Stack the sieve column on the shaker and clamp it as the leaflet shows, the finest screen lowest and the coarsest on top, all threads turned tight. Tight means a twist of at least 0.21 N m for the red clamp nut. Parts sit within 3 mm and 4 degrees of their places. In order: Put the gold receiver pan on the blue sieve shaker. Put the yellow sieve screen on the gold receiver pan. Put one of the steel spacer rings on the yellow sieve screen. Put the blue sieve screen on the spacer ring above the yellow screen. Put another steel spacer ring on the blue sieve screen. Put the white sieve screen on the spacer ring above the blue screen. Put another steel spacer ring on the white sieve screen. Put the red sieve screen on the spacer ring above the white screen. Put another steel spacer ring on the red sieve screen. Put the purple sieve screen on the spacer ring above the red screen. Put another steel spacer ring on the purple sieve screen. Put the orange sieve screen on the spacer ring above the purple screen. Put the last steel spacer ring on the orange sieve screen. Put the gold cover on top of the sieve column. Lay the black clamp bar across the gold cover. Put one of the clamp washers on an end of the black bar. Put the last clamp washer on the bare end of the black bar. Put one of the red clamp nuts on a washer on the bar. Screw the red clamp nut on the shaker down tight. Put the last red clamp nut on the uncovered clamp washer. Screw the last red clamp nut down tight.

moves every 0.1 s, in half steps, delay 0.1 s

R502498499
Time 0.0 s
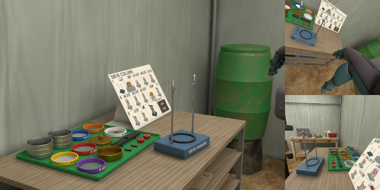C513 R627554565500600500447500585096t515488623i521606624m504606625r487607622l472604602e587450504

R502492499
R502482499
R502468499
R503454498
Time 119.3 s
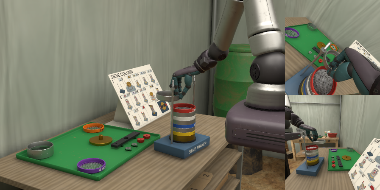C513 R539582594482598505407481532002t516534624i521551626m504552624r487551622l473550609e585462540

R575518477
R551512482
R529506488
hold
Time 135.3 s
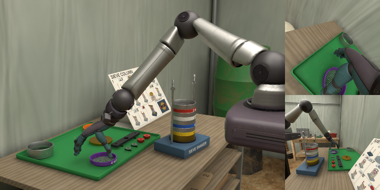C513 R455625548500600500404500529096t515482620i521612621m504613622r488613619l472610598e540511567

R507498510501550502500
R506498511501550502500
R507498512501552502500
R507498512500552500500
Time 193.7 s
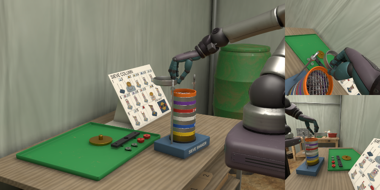C513 R535565597474597504404474510000t515537625i520553626m504551624r487553622l472549609e639495544

R545488494e414424425
R541490495502498503500e435448443
R543496491e447464455
R550508483e448468457
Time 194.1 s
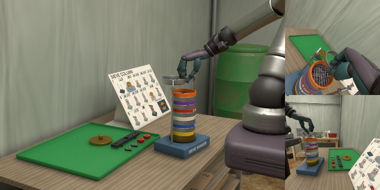C513 R543564596473596503404473508000t515537625i520553626m504551624r487553622l472549609e625481530

R554520475500498500500e450472460
R546526475e461480471
R533526481e475488486
R518520487e488496497
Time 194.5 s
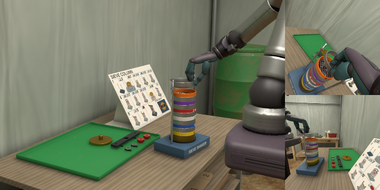C513 R550567593473596503404473507000t515537625i520553626m504551624r487553622l472549609e619477525

Re496498501
hold
hold
hold
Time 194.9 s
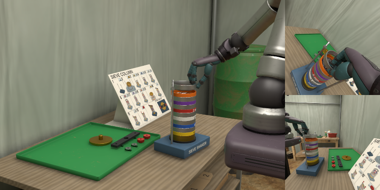C513 R552569592473596503404473507000t515537625i520553626m504551624r487552622l472549609e618477525

hold
hold
R499500498
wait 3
R500504500e496502505
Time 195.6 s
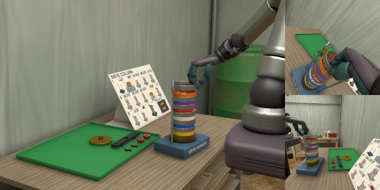C513 R551569592473596503404473507000t515537625i520553626m504551624r487552622l472549609e618477525

R500510500e493502508
R500514500e493502510
R499516498e491500512
R499514498e491500512
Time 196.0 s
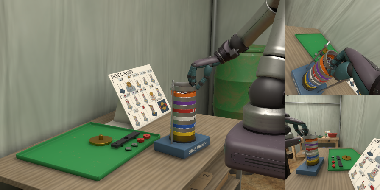C513 R551571592473596503404473507000t515537625i520553626m504551624r487552622l472549609e617477526

R499514498e492500509
hold
hold
hold
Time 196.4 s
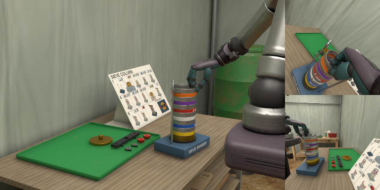C513 R551573592473596503404473507000t515537625i520553626m504551624r487552622l472549609e616477527

hold
R502500499
Re490498500
R504500499
Rt499508497i500494498r500498499e484496499
R502500499t499503499i500498499r500499500
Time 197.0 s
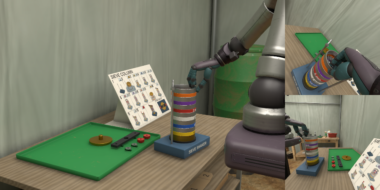C513 R551573592473596503404473507000t515537625i520553626m504551624r487552622l472549609e615476527

Rt500499500i500501500m500501500r500501500l500501500
Rt500497500i500503500m500504500r500503500l500504500
Rt500495500i500505500m500506500r500505500l499505500
Rt500492500i500510499m500509501r501509499l500511500
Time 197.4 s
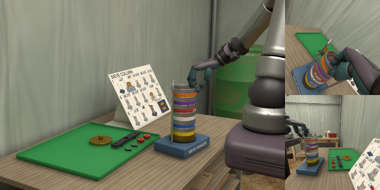C513 R552573592473596503404473507005t515535625i520556626m504554624r487555622l472552609e613476527

R500500500t500496499i500508499r500508499
Rt500499500i500504500m500505501l501508500
Rl501506500
hold
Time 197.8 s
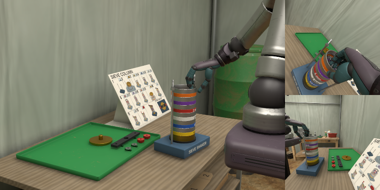C513 R552573592473596503404473507018t515530624i520564626m504562625r487563621l472562609e614476527

Ri501499500
hold
hold
R500488497499500498500e483494490
R499474498e468490481
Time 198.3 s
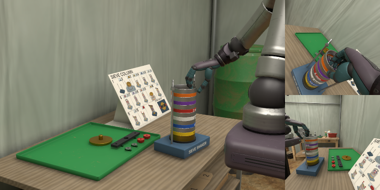C513 R552573592473596503404473507017t515531625i521563626m504563625r487564621l473566609e613476527

R494456499e456486471
R484446502e453486467
R454448509500502500500e460488477
R422456513500506500500
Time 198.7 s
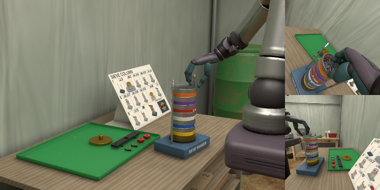C513 R550566592474597502404474507017t515531625i521563626m504563625r487564621l473566609e608474523

R392470518501510502500
R374486519501514502500
R366504520501516502500
R366518520500516500500
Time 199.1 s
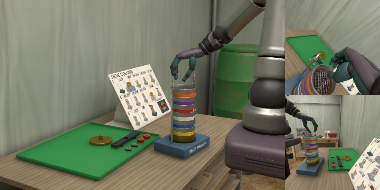C513 R531562595474597504404474514017t515531625i521563626m504563625r487564621l473566609e603474525

R366530520500516500500
R370542522501516502500
R372552523501516502500
R381558521501516502500
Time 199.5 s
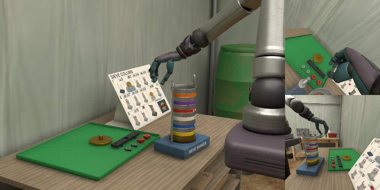C513 R512567599475597505406474521017t515531625i521563626m504563625r487564621l473566609e601477535

R396558518
R415552516501508502500
R440542510
R462530509
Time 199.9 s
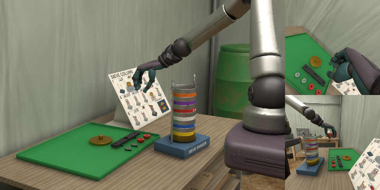C513 R495577602475596507407474526017t515531625i521563626m504563625r487564621l473566609e593484551

R481518502
hold
R499502498
hold
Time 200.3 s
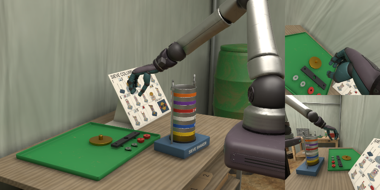C513 R492579602474596507407473527017t515531625i521563626m504563625r487564621l473566609e592486554

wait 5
R502494499
R502484499e498486497
R502470499e498470497
R502454499e498454497
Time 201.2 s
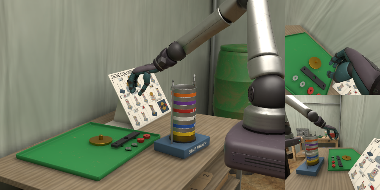C513 R492577603474596507407473527017t515531625i521563626m504563625r487564621l473566609e592484553

R502440499e498444494
R502432499e498440491
R502434499e498440494
R503440498e498442497
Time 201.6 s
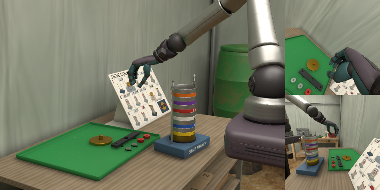C513 R492567603474596507407473527017t515531625i521563626m504563625r487564621l473566609e591475552

R502442499e500444500
R502444499e500444500
R502444499e500444500
R502444499e498444501
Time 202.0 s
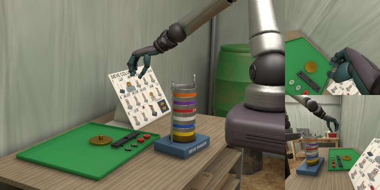C513 R492559603474596507407473527017t515531625i521563626m504563625r487564621l473566609e591468552

R500444497e501444502
R500444497e500444500
R503444498e501446502
R503446498e501446504
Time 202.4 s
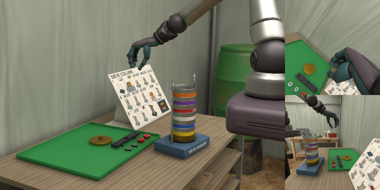C513 R492550603474596507407473527017t515531625i521563626m504563625r487564621l473566609e591457552

R503454498e504450512
R502470499e501464512
R502484499e502482509
Re500494503
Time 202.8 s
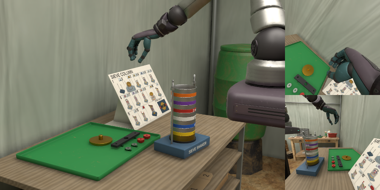C513 R492544603474596507407473527017t515531625i521563626m504563625r487564621l473566609e591451554

hold
hold
Rt500499500i500502500
Rt500490502i500512502m500507502r501495498l500499500
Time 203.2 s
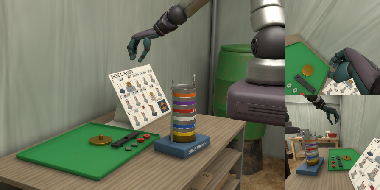C513 R492544603474596507407473527017t515531625i521563626m504563625r487564621l473566609e592451554

Rt499475502i501525502m501521503r502482485l503488495
Rt500465499i502536499m502534501r502477466l507475479
Rt500468496m502534498r502483453l506475460
Ri501516496m502523497r501496464l503488460
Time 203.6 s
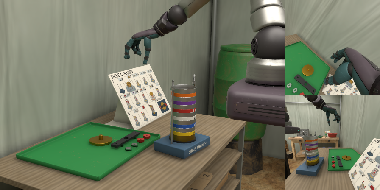C513 R492544603474596507407473527087t515496625i523600626m505596627r490539585l479540585e592451553

Rm501510498r500500485l500499475
Rr500502495l500501493
Rr500500498l500500498
hold
Rr500500498
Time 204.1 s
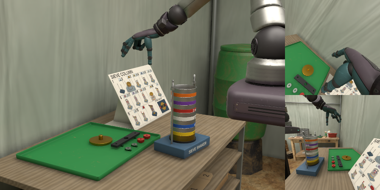C513 R492544603474596507407473527096t515488623i523601626m506606625r490540567l479538561e592451553

Rl500501499
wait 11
R494510499t500513502i500496500m500492501
R488524501t500517502i500491500m500487501
R474552505500502497500t500515501m500488500
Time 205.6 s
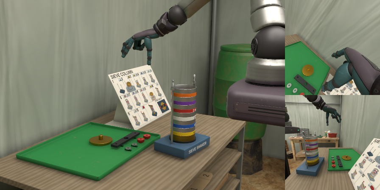C513 R492544603474596507407473527089t515495624i523597627m506601626r490540566l479539560e591451554

R462576506499504496500t500511500i501496498m500489500
R450600507498508491500t500511500i501494499m500489500
R443612510496510488500t500513500i500490500m500488500
R440620510495512486500t500511500i500489500m500488500
